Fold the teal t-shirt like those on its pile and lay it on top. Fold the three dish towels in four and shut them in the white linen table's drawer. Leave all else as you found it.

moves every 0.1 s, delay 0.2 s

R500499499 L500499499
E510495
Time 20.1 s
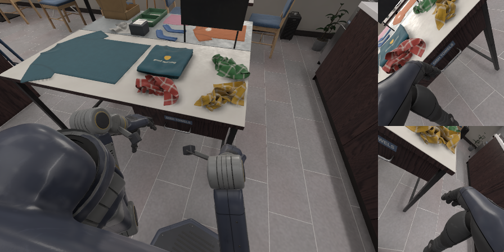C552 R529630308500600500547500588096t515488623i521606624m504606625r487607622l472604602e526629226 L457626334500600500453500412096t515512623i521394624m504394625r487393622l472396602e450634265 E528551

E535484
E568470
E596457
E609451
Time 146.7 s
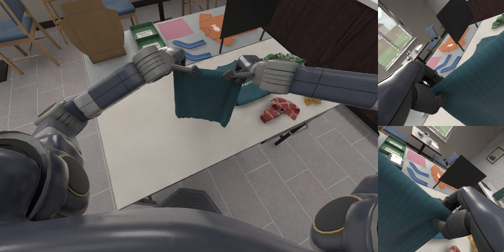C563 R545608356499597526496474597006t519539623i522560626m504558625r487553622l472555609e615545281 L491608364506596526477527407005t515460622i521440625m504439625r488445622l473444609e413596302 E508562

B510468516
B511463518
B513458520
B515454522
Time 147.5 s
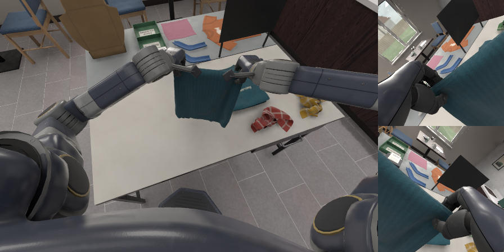C563 R545609356498597526496474597006t519539623i522560626m504558625r487553622l472555609e614545281 L491608364506596526477527407005t515460622i521440625m504439625r488445622l473444609e412596302 E508562

B520438531
B521436532
B521435532
B522434532
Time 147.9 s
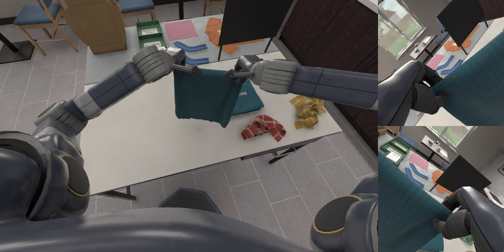C563 R545609356498597526496474597005t519539623i522560626m504558625r487553622l472555609e614545281 L491608364506596526477527407005t515460622i521440625m504439625r488445622l473444609e412596302 E508562

B522433533
B522433533
B521435533
B521436532
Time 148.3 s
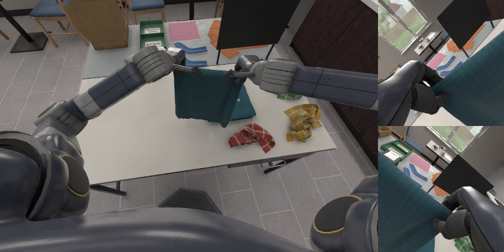C563 R545609356498597526496474597005t519539623i522560626m504558625r487553621l472555609e614545281 L491608364506596526477527407005t515460622i521440625m504439625r488445622l473444609e412596302 E508562

B520437531
B519440530
B519443528
B518446527
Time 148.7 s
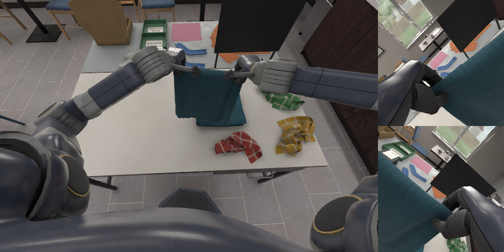C563 R545609356498597526496474597005t519539623i522560626m504558625r487553621l472555609e614545281 L491608364506596526477527407005t515460622i521440625m504439625r488445622l473444609e412596302 E508562

B516449525
B514453523
B513457521
B512462519
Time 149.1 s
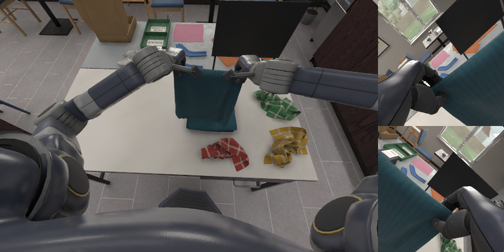C563 R544609356498597526496474597005t519539623i522560626m504558625r487553621l472555609e613545281 L491608363506596526477527406005t515460622i521440625m504439625r488445622l473444609e411596302 E508562

B511467516
B509473513
B507478511
B504484508
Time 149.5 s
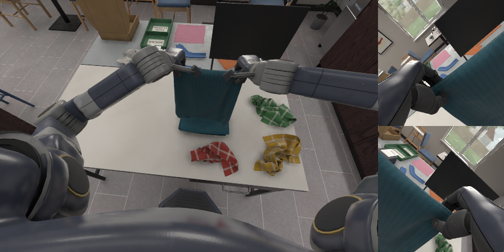C563 R544609356498597526496474597005t519539623i522560626m504558625r487553621l472555609e613545281 L491608363506596526477527407005t515460622i521441625m504439625r488445622l473444609e411596302 E508562

B503489505
B501495503
hold
hold
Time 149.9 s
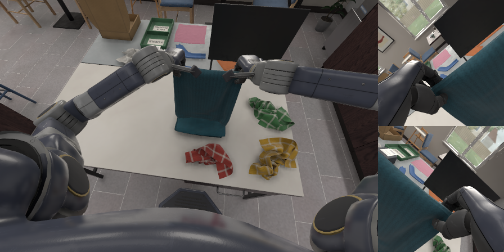C563 R544609356498597526496474597005t519539623i522560626m504558625r487553621l472555609e613545281 L490608363506596526477527406005t515460622i521441625m504439625r488445622l473444609e411596302 E508562

hold
hold
hold
hold
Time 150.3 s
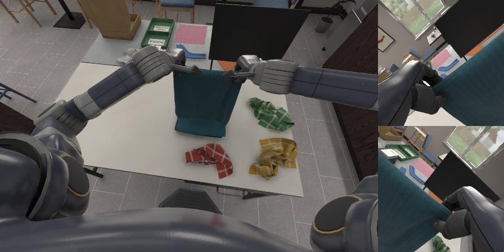C563 R545609356498597526496474597005t519539623i522560626m504558625r487553621l472555609e614545281 L491608363506596526477527407005t515460622i521441625m504439625r488445622l473444609e412596302 E508562

hold
hold
hold
hold
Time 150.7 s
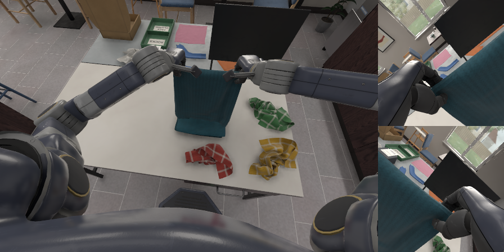C563 R545609356498597526496474597005t519539623i522560626m504558625r487553621l472555609e614545281 L491608363506596526477527407005t515460622i521441625m504439625r488445622l473444609e412596302 E508562

hold
hold
hold
hold
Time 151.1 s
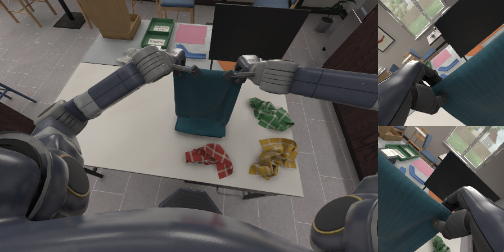C563 R545609356498597526496474597005t519539623i522560626m504558625r487553621l472555609e614545281 L491608363506596526477527407005t515460622i521441625m504439625r488445622l473444609e412596302 E508562

hold
hold
hold
hold
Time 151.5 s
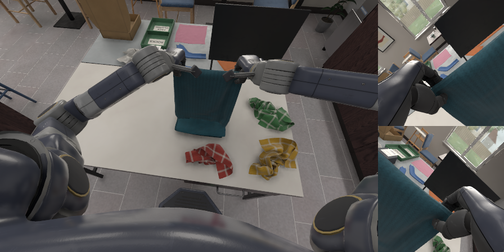C563 R545609356498597526496474597005t519539623i522560626m504558625r487553621l472555609e614545281 L491608363506596526477527407005t515460622i521441625m504439625r488445622l473444609e412596302 E508562

hold
hold
hold
hold
hold
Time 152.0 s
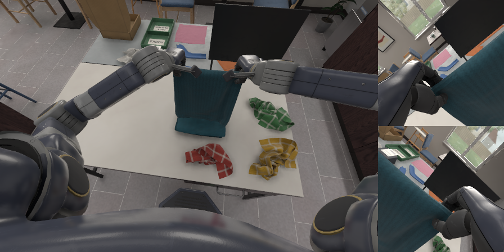C563 R545609356498597526496474597005t519539623i522560626m504558625r487553621l472555609e614545281 L491608363506596526477527407005t515460622i521441625m504439625r488445622l473444609e412596302 E508562

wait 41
R500499504501500500500 L500499504
R501499511 L501499511501500500500
R502499518502500500500 L502499519502500499500
R503499524503500500500 L503500524503500499500
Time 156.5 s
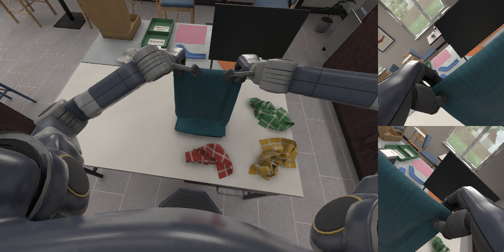C563 R545609358498596526496474596005t519539623i522560626m504558625r487553621l472555609e614545281 L491608365506596526477527407005t515460622i521441625m504439625r488445622l473444609e412595302 E508562

R503499526503500500500e492503510 L503500525503500499500
R503499525503500500500e493502509 L503499525503500499500e506494508
R503499524503500500500e493504509 L503498525503500499500e506493508
R503499524504500500500i499486495e493506509 L503498524503500499500e507494508
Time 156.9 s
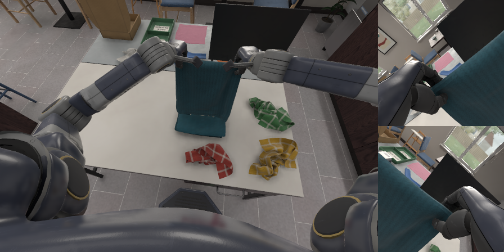C563 R546609367498596529497471596005t519539623i522560626m504558625r487553621l472555609e612547284 L492608375507595529477530407005t515460622i521441625m504439625r488445622l473444609e414594305 E508562

R503499524504500500500 L503500524503499499500e508495508
R504499525503500500500 L503500525504499499500
R504499525503500500500 L503499525504500499500
R503499525503500500500 L503499524503500499500
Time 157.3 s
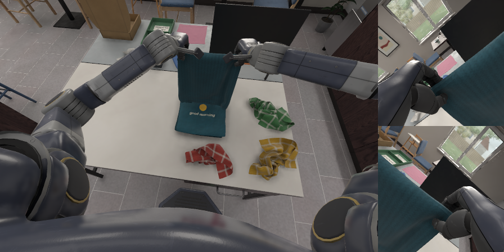C563 R547609381498594534497466594005t519539623i522560626m504558625r487553621l472555609e609549288 L494608388508594533478534409005t515460622i521441625m504439625r488445622l473444609e417592308 E508562

R503499525504500500500e489505511 L503499524503500499500
R503498524504500500500 L503500524503500499500
R504498524503500500500 L503500524503500499500
R504499524503500500500 L503500525503499499500
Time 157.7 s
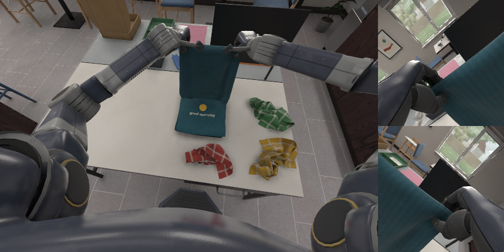C563 R549609392498592538497462592005t519539623i522560626m504558625r487553621l472555609e604551292 L495608399509592537478538410005t515460622i521440625m504439625r488445622l473444609e421590311 E508562

R504500526504500500500 L504500526504499499500e514491510
R504501528505500500500 L504500528505500499500
R504501529505500500500e481508515 L504501529505500499500
R504502529505500500500 L503503529504500499500
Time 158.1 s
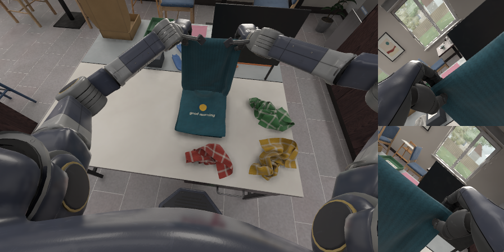C563 R550609403498591541497458591005t519539623i522560626m504558625r487553621l472555609e599554296 L497609410510591541479542412005t515460622i521440625m504439625r488445622l473444609e427587315 E508562

R504503528505500500500 L503503528504500499500
R504505526504500500500 L503504526505500499500
R504506522504500500500 L503505522505500499500
R503507517505500500500 L502507517504500499500
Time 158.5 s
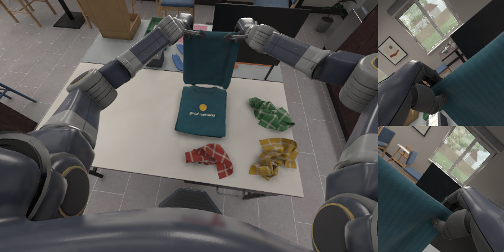C563 R552611418498588548496452588005t519539623i522560626m504558625r487553621l472555609e591558302 L499610425511588546479548415005t515460622i521440625m504439625r488445622l473444609e435584318 E508562

R502511511504500500500 L501511512503500499500
R501515506 L501515507503500499500
R500515503 L500516502
R500513500501500500500 L500514500
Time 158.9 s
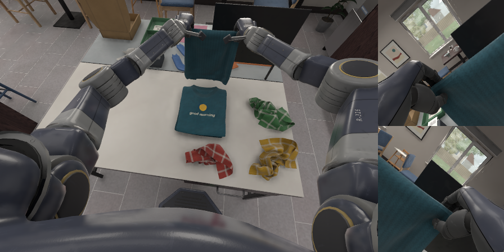C563 R553615426498585552496448585005t519539623i522560626m504558625r487553621l472555609e583564305 L500615433513585551479552417005t515460622i521440625m504439625r488445622l473444609e442583320 E508562

R500508497 L499507499
L500502497
hold
hold
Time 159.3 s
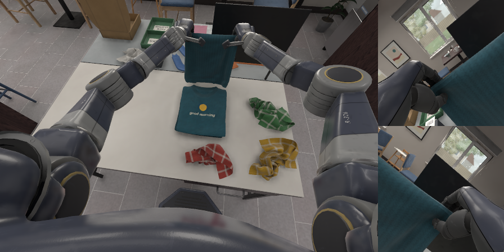C563 R554620427498585553496447585005t519539623i522560626m504558625r487553621l472555609e580569306 L500620434513585552480553418005t515460622i521440625m504439625r488445622l473444609e446585319 E508562

hold
hold
R499499496
R498499495 L499498497
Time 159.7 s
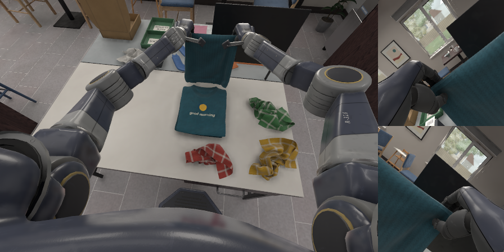C563 R554620427498585553496447585005t519539623i522560626m504558625r487553621l472555609e580569306 L500620434513585552480553418005t515460622i521440625m504439625r488445622l473444609e445585320 E508562

hold
hold
hold
hold
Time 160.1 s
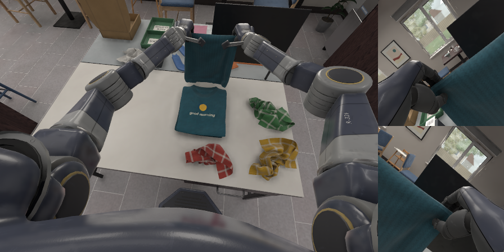C563 R553620427498585553496447585005t519539623i522560626m504558625r487553621l472555609e580569306 L500620434513585552480553418005t515460622i521440625m504439625r488445622l473444609e445585319 E508562

R499501492 L499500494
R498502487 L498502489e494503498
R498503482 L497503483
R497504479e514510491 L497504479
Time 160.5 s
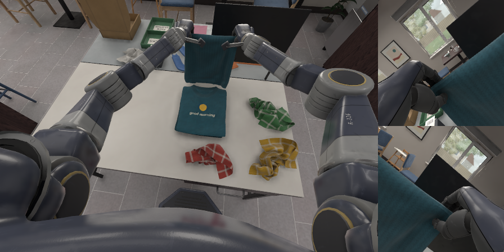C563 R553621425498585553496447585005t519539623i522560626m504558625r487553621l472555609e581570305 L500621433513585552480553418005t515460622i521440625m504439625r488445622l473444609e444586319 E508562

R497506478e514510490 L496506478
R497506479e512511490 L496506479
R497507480e510512490 L497507480
R497508480e509512490 L497507481
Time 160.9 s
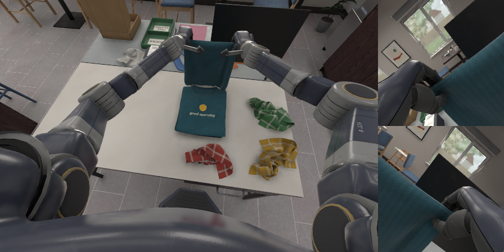C563 R552623417498585553496447585005t519539623i522560626m504558625r487553621l472555609e589575300 L499623425513585552480553418005t515460622i521440625m504439625r488445622l473444609e438592315 E508562

R497509480e508512490 L497508481
R497509481e506512491 L497509481
R497509481e505513491 L498510481
R497510481e505513490 L497510481
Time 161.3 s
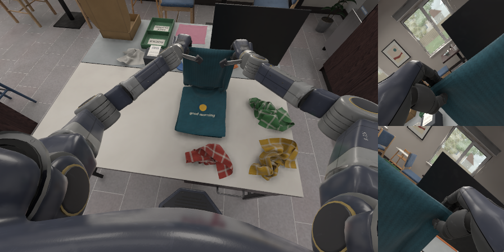C563 R551627409498585553496447585005t519539623i522560626m504558625r487553621l472555609e594580295 L498627417513585552480553418005t515460622i521440625m504439625r488445622l473444609e433598310 E508562

R498511482e504513490 L497511482
R498511483501500500500e503514489 L497511482
R498511483 L497512483
R498512483 L498512483
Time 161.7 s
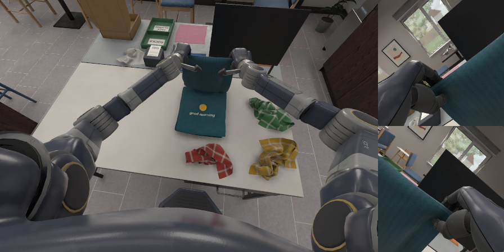C563 R550632402498585553496447585005t519539623i522560626m504558625r487553621l472555609e597586290 L497632409513585552480553418005t515460622i521440625m504439625r488445622l473444609e430605304 E508562

R497513483 L498513483501500500500
R497513483 L498513484
R498513484501500500500 L497513484
R498513485 L497513485
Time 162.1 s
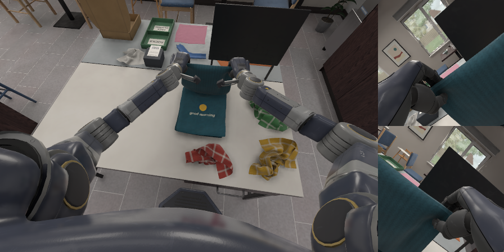C563 R549638395498584553496446584005t519539623i522560626m504558625r487553621l472555609e599593284 L496638402513584552480554418005t515460622i521440625m504439625r488445622l473444609e429611297 E508562

R498511488 L498512487e500507490
R499508491 L499508491e500505493
R499504495 L500503495501500500500e501502497
hold
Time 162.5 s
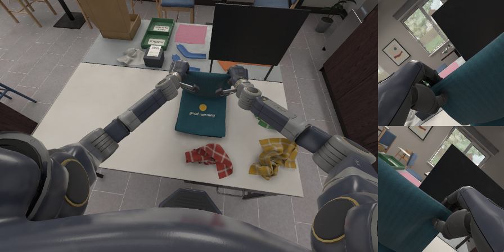C563 R548643390498584554496446584005t519539623i522560626m504558625r487553621l472555609e598600279 L495643397513584553480554418005t515460622i521440625m504439625r488445622l473444609e429616291 E508562

R500499499 L499499499
hold
hold
hold
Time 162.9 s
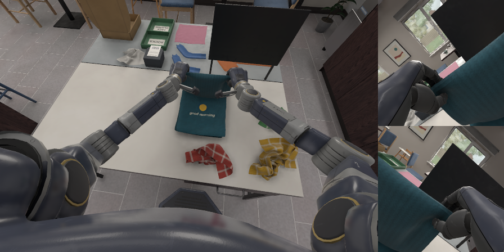C563 R548644389498584554496446584005t519539623i522560626m504558625r487553621l472555609e598601278 L495644396513584553480555419005t515460622i521440625m504439625r488445622l473444609e429617290 E508562

R500499500 L499499500
R501499500
hold
hold
hold
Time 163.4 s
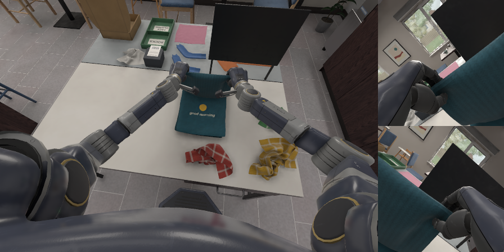C563 R548644389498584554496446584005t519539623i522560626m504558625r487553621l472555609e598601278 L495644397513584553480554419005t515460622i521440625m504439625r488445622l473444609e429617290 E508562

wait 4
R500499499
hold
R499501497501500500500 L499501496
R499503493 L499504493
R498507489501500500500e499508492 L499508489501500499500
R498512485501500500500e498512488 L498511485
R498514483502500500500e496515484 L497513483502499500500
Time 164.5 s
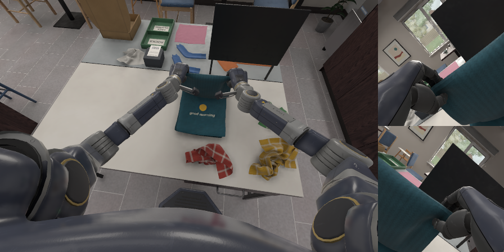C563 R548645388498584555496445584005t519539623i522560626m504558625r487553621l472555609e598602276 L495645395513584553480554419005t515460622i521440625m504439625r488445622l473444609e429617288 E508562

R498514483e494516483 L497514483502500500500
R497514483501500500500e493516483 L497515483501500499500
R498515484501500500500e493515483 L498515484501500499500
R498515484502500500500e492515482 L497515484
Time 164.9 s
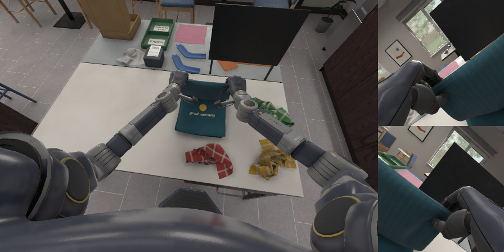C563 R547651382498583556496444583005t519539623i522560626m504558625r487553621l472555609e596608270 L494651389513583555480556420005t515460622i521440625m504439625r488445622l473444609e431623279 E508562

R498515484 L497515484502500500500
R497515484501500501500 L497515485
R498515485502500500500 L498516485501500500500
R498516485 L497515485502500500500
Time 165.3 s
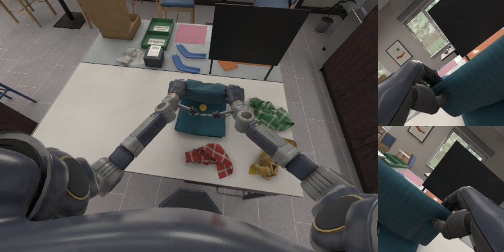C563 R546658375498582558496442581005t519539623i522560626m504558625r487553621l472555609e593615261 L493658383514581556481558421005t515460622i521440625m504439625r488445622l473444609e435627269 E508562

R498516485501500500500 L497516485
R499516485501500500500 L498516485501500499500
R498516486502500500500e491507486 L498515485502500499500
R498516486 L497516486
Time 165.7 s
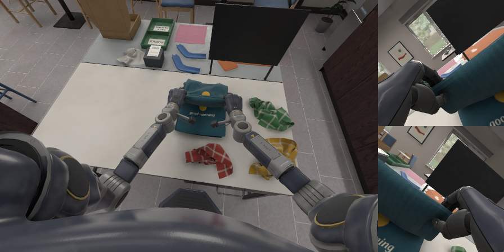C563 R546665369498580560497440580005t519539623i522561626m504558625r487553621l472555609e588621253 L492665377514580558481560422005t515460622i521440625m504439625r488445622l473444609e441630259 E508562

R498516486502500500500 L497517486501500500500
R498516486 L497516487502499500500
R498516486502500500500 L498517487
R498516487 L498517487502500499500
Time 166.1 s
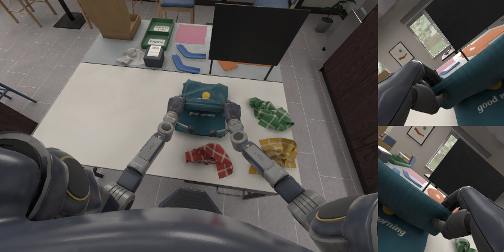C563 R545672364498579562497438579005t519539623i522561626m504558625r487553621l472555609e584624247 L491672371514579559481561423005t515460622i521440625m504439625r488445622l473444609e445631252 E508562

R498517487501500500500 L498517486
R499515488501500500500 L498514488502501499500
R499511491 L499511491
R500506495501500500500 L499506494
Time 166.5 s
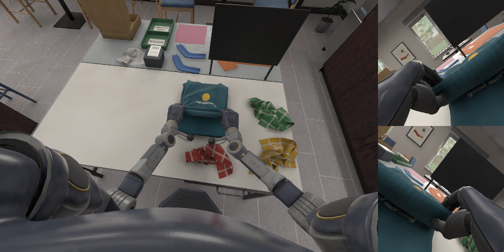C563 R544680358498577563497437577005t519539623i522561626m504558625r487553621l472555609e585624246 L490680365514578561482563425005t515460622i521440625m504439625r488445622l473444609e447631248 E508562

R499503497
hold
hold
hold
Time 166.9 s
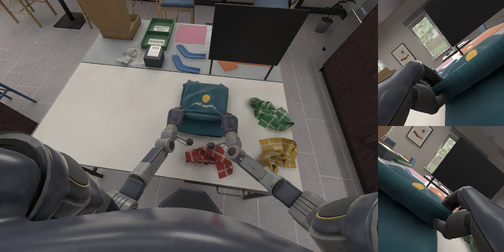C563 R544684356498577564497436577005t519539623i522561626m504558625r487553621l472555609e585623247 L490684363515577562482564426005t515460622i521440625m504439625r488445622l473444609e448631247 E508562

hold
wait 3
R499500497 L499500497
R499501494 L498501494
R498502492 L498502492
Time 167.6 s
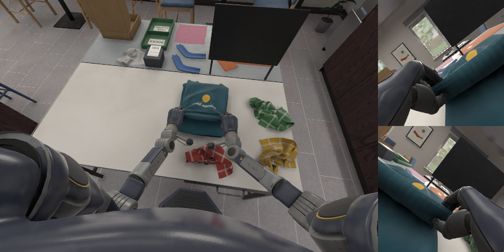C563 R544684356498577564497436577005t519539623i522561626m504558625r487553621l472555609e585623247 L490684363515577562482564425005t515460622i521440625m504439625r488445622l473444609e448631247 E508562

R497503490 L497503490e502499493
R497503489 L496503488e498499493
R496503489 L496504487e497499492
R497503490 L495504489e497499493
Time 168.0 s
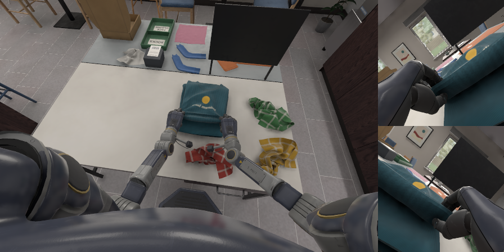C563 R543685353498577564497436577005t519539623i522561626m504558625r487553621l472555609e585624245 L490685361515577562482564425005t515460622i521440625m504439625r488445622l473444609e450630244 E508562

R498503492 L496503492
R499501495 L497501496
L498501498
hold
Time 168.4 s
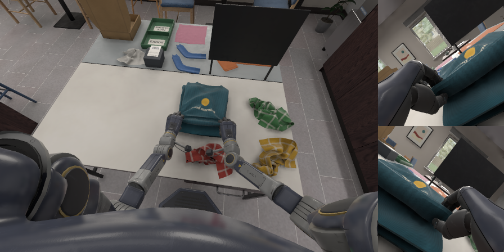C563 R542687349498577564497436577005t519539623i522561626m504558625r487553621l472555609e585624244 L488687356515577562482564426005t515460622i521440625m504439625r488445622l473444609e449630241 E508562

R500500499
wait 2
Rt498516494
L500499499
R500499499t498514495i499487495 L500498498t502490496i499509497m501505498
R500498498t497506498i499491497m500498499r500503500l500503500 L499498498t501493498i499508498m500504499
Rt496495501i499500499m500503500r500509500l500509500 Lt501494498i500507498m500503499r500500499l500499500
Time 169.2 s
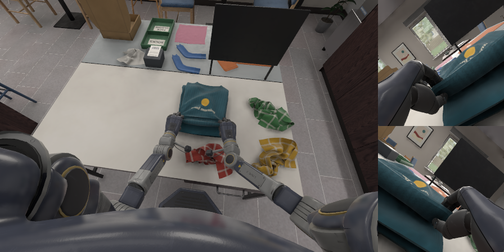C563 R542687349498577564497436577005t519539623i522561626m504558625r487553621l472555609e585624243 L488687356515577562482564426005t515460622i521440625m504439625r488445622l473444609e449630241 E508562

R500498498t496494501m500501500r500506500l500506500 L499499498t501499500i500504499m500502499r500497500l500497500
Rt496489501i499506499m501507500r501510500l501508500 L499498498t500509502i500495500m500496500r500491500l500493500
R499498498t497493500i500504499m501504500r500504500l500504500 Li500496500m500497500r500494500l500493500e496500500
Rt498490500i500507500m500508500r500508500l500509500 L500498498t500513501i500491500m500492500r500491500l499489500
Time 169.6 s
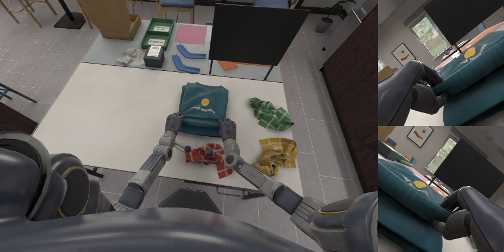C563 R542686348498577564497436577011t517535624i521561626m504561625r487560621l472561609e586624243 L488686356515577562482564426007t515462623i521441626m504439625r487444622l473443609e449630240 E508562

Rt500498500i500502500m500502500r500503500l500504500 Lt500508500i500495500m500496500r500495500l500494500
R499498498t501494500i500507500m500507500r500508500l500509500 Lt500507500i500493500m500494500r500492500l500492500
Rt501500500i500502500m500502500r500503500l500502500 L499499498t500501500i500498500m500498500r500496500l501497500
Rt500495500i500506500m500506500r500506500l500506500 L499498498t500505500i500494500m500494500r500493500l500493500
